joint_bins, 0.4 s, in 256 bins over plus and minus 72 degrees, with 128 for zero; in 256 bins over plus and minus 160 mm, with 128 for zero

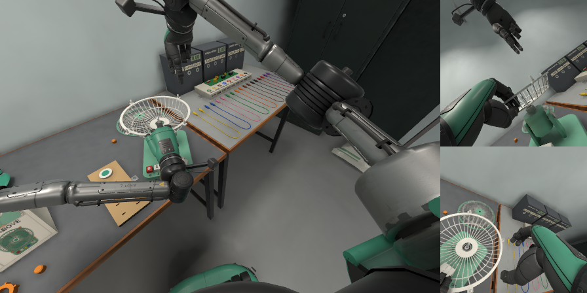R joints 90 19 -60 73 51 -88 39, 638 -58 327, 0 0 -100, 100 9 0, 62, tips 15 8 125, 24 85 126, 7 86 126, -10 40 66, -21 39 59. L joints 81 21 -111 107 -21 -102 109, 545 20 169, 82 15 -55, -54 -7 -84, 0, tips 15 -45 121, 23 -54 124, 6 -54 124, -10 -43 56, -22 -41 51. Torso joints 276. Base. Camera 120 -26 531, 65 -23 -72, -30 -95 3

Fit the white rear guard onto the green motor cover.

128 128 128 128 128 128 128 165 128 128 128 128 128 128 128 128 128 128 128 128 128 128 128 126 127 127 126 126 128 130 1 128 128 128 128 128 128 128 128 128 128 128 128 128 128 128 128 128 128 128
